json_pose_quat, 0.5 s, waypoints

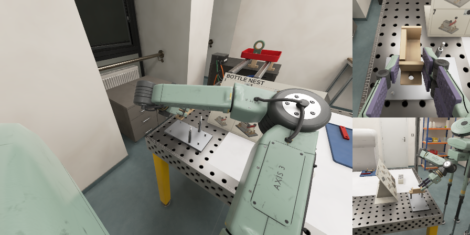R 638 359 160, 77 1 -64, 2 -100 0, 35. Base. Head 39 37. Camera 224 55 500, 62 50 -60, 63 -78 0
{"arm": {"position": [0.638, 0.359, 0.160], "rotation": [0.002, -0.905, -0.010, -0.425], "gripper": 0.035}, "base": [0.000, 0.000, 0.000], "head": [0.678, 0.640]}

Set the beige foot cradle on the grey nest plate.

{"arm": {"position": [0.622, 0.407, 0.087], "rotation": [0.006, -0.906, -0.013, -0.424], "gripper": 0.027}}
